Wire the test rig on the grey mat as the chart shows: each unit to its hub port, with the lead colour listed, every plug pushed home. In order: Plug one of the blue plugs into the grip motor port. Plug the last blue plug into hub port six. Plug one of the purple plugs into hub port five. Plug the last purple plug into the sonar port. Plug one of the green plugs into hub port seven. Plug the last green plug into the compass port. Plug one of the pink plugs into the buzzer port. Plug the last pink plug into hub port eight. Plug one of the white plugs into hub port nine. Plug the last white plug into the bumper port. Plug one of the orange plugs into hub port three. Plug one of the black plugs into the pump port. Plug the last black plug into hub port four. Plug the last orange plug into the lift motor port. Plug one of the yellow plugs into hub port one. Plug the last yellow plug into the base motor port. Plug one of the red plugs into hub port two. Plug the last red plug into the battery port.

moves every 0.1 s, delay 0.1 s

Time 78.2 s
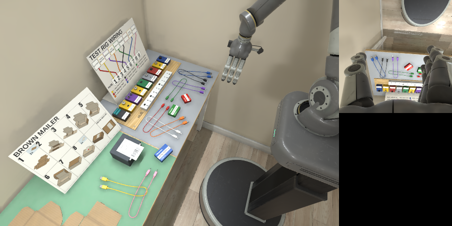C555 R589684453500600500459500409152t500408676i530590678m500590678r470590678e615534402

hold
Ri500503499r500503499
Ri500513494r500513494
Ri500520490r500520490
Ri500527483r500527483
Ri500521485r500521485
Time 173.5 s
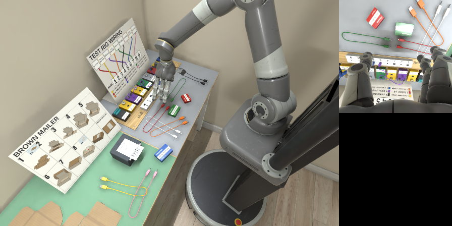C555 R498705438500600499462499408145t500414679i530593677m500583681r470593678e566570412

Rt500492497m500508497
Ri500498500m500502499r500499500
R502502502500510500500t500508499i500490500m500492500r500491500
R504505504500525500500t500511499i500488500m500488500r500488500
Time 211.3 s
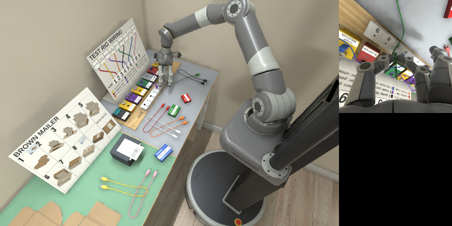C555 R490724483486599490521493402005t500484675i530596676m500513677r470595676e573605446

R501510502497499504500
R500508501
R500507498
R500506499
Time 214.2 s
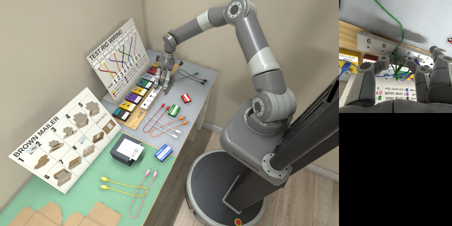C555 R490731483479598494489491401005t500485675i530596676m500513677r470595676e574605446

R501500499i500499500m500467482
Rt500515494i500507497m500475488r500507497
Rt500503498i500519489m500492496r500517491
Rt500495501i500519489m500505501r500522487
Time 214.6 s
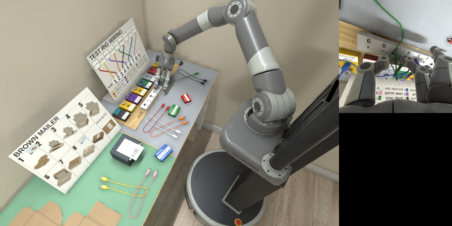C555 R490731483479598494489491401006t500484675i530603672m500513677r470603673e574605446

R501501500t500494501i500516489m500507501
Rt500494501i500514489m500507501r500514489
hold
Rt500499500m500501500
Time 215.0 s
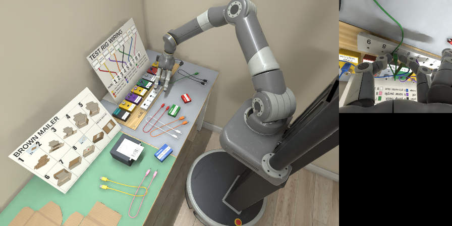C555 R491731483479598494489491401019t500478676i530623659m500520678r470623659e574605446

hold
hold
R501488501
R503476503
R507468513
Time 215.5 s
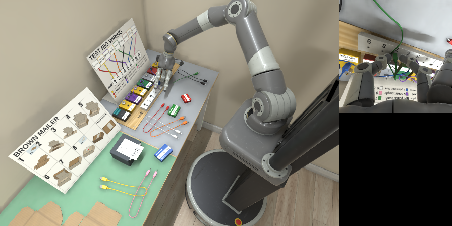C555 R491727483479598494489491401019t500478676i530624657m500520678r470624657e575602445

R510465523
R512463530
R513462532
R517462530500500499500
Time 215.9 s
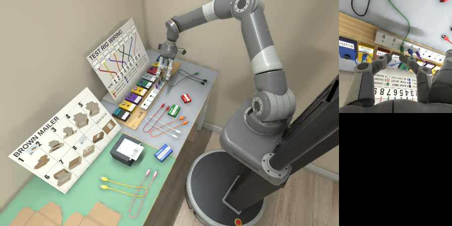C555 R496712493479598494489491401019t500478676i530624657m500520678r470624657e580598444

R523464526500500498500
R535474512501500495500
R548486499502499492500
R554498494503494492500
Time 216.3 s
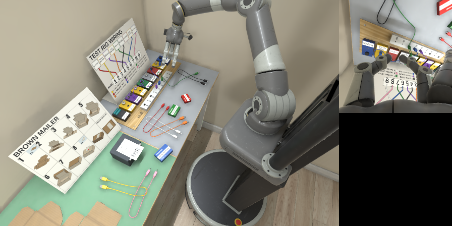C555 R509698502484599495489493401019t500478676i530624657m500520678r470624657e586591441

R554509496503488492500
R551521502502481493500e522499502
R548528507502476495500
R544532509502475496500
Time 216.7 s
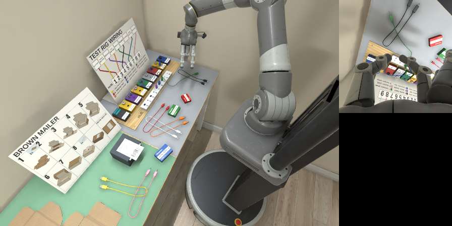C555 R532704502495600498511498401019t500478676i530624657m500520678r470624657e597588440

R539534508502477496500e520516510
R526537505502483497500e518521513
R515539503501491499500e511523514
R506534502501496500500e503519511
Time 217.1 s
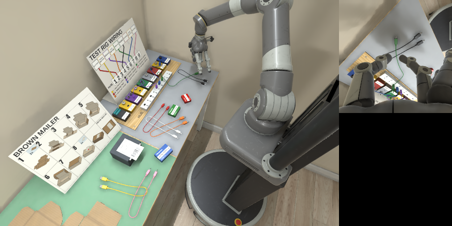C555 R547720505499600500541500409019t500478676i530624657m500520678r470624657e604597446

R502527500e499516509
R500515499
hold
hold
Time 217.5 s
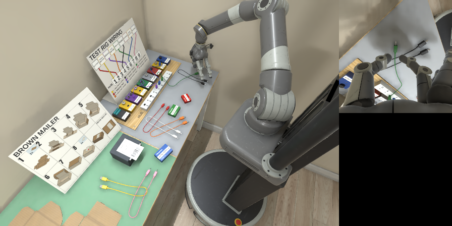C555 R548729505499600500543500410019t500478676i530624657m500520678r470624657e604601448

hold
R500510500500501499500
R500519500
R500520499499501500500
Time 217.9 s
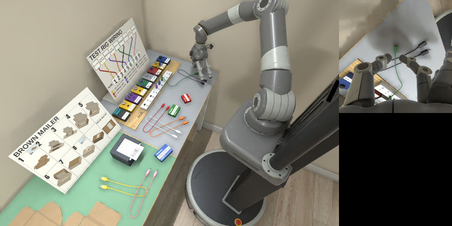C555 R548732505500600500542500409019t500478676i530624657m500520678r470624657e602604450

R500516499500501500500
R501513499
R500510500
R500506500
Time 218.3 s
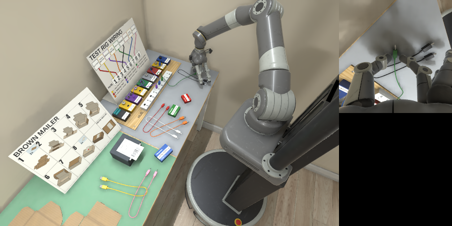C555 R548739505501600500541500409019t500478676i530624657m500520678r470624657e602608451

R500502500
hold
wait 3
R500500500t500504500m500495500
hold
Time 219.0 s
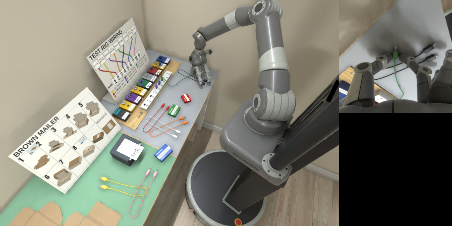C555 R548740505500600500541500409018t500478675i530624657m500520678r470624657e601608451

R500501499t500504500m500495500
R500501499t500504500m500495500
Rt500504500m500495500
Rt500501500m500498499
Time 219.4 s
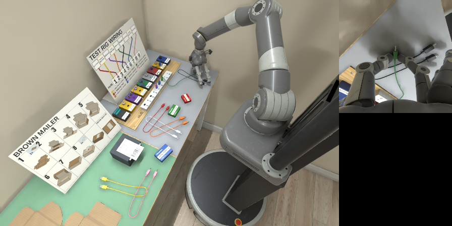C555 R548740505500600500541500409010t500482676i530624657m500515678r470624657e601608451

Rt500503498i500497503m500494497r500497502
Rt500504498i500493506m500492497r500493506
Rt500505498i500493506r500493506
R500499500i500492506r500492506
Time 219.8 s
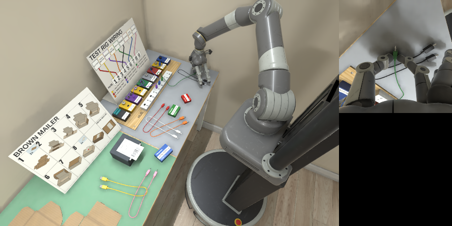C555 R548740505500600500541500409008t500482675i530620661m500513678r470620661e601608451

R500490500i500492506r500492506
R500478500i500492506r500492506
R500464499i500492505r500492505
R498455499i500493504r500493504
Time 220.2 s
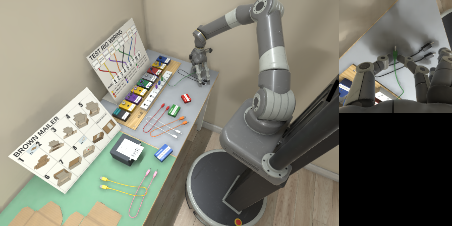C555 R548733505500600500541500409008t500482675i530611668m500513678r470611668e603602448

R484455500499501500500
R468462498499502500500i500494503r500495503
R453478497499503499500i500494503r500495503
R444493496500504499500
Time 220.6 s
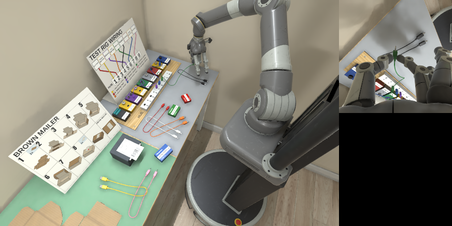C555 R539715504500600500539500408008t500482675i530603672m500513678r470603672e596595445

R440501496500504500500
R442503496500503500500
R454514496500502500500
R467527497500502501500e478526508
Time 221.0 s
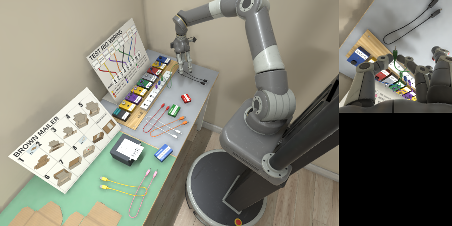C555 R513716502501600499534499406008t500482675i530600674m500513678r470601674e578603447

R483532499e489524508
R496530500e495518506
R501518500e500509504
R500506499e501502501
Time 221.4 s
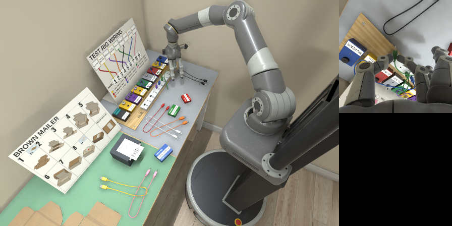C555 R507729502501600498532498405008t500482675i530600674m500513678r470601674e574612450

R500500500e501499500
Re501499500
hold
hold
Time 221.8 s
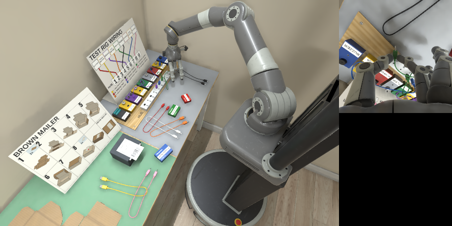C555 R507729502500600499533499405008t500482675i530600674m500513678r470601674e575612450

R501506500501500500500
R501512500501500499500
R500512500503500494500
R500507501505500488500
